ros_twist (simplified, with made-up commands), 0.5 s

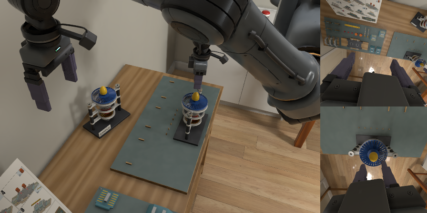R 328 -193 288, 0 0 -100, 22 -97 0, 40. L 540 374 624, 0 0 -100, 0 -100 0, 94. Base. Camera 180 779 1042, 22 -70 -68, -95 -32 3

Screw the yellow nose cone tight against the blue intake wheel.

right_twist: {linear: {x: -0.001, y: 0.001, z: 0.004}, angular: {x: 0.00, y: 0.00, z: 0.00}}
right_gripper: {position: 0.040}
left_twist: {linear: {x: 0.000, y: 0.000, z: 0.000}, angular: {x: 0.00, y: 0.00, z: 0.00}}
left_gripper: {position: 0.094}
cmd_vel: {linear: {x: 0.000, y: 0.000}, angular: {z: 0.000}}
